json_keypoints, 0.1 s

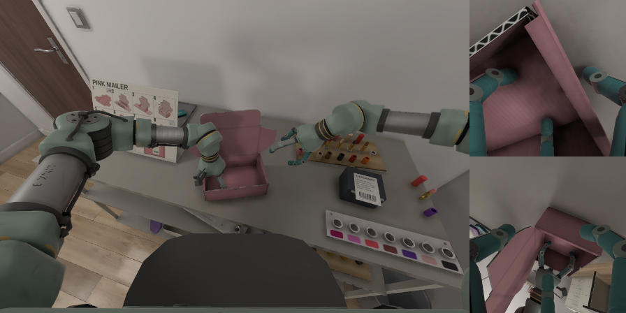R 545 -175 146, 25 55 -80, -96 22 -15, 89, tips 0 -53 147, 45 26 147, -46 27 147. L 496 78 17, 0 -2 -100, -12 99 -2, 91, tips 0 56 146, 44 -25 146, -46 -28 146. Base. Head 0 49. Camera 101 -2 619, 66 0 -75, 0 -100 0
{"right": {"points": [515.3, -241.2, 241.6, 597.8, -187.7, 153.8, 492.4, -163.3, 137.8], "thumb": [0.0, -52.8, 146.7], "index": [45.2, 26.4, 147.0], "middle": [-45.7, 26.5, 146.7]}, "left": {"points": [496.2, 81.0, 136.8, 489.8, 133.1, 15.5, 503.1, 23.4, 18.1], "thumb": [0.0, 55.6, 146.4], "index": [43.8, -25.4, 146.4], "middle": [-45.7, -28.2, 146.4]}, "base": [0.0, 0.0, 0.000], "head": [0.003, 0.851]}

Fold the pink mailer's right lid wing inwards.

{"right": {"points": [537.7, -231.1, 241.1, 620.3, -177.2, 153.5, 514.6, -153.6, 136.9], "thumb": [0.0, -52.7, 146.5], "index": [45.5, 26.6, 147.0], "middle": [-46.0, 26.7, 146.7]}, "left": {"points": [494.3, 81.6, 125.5, 487.9, 137.8, 5.6, 501.6, 25.8, 5.5], "thumb": [0.0, 55.5, 146.4], "index": [46.8, -27.4, 148.4], "middle": [-46.7, -26.3, 147.3]}, "base": [0.0, 0.1, 0.000]}
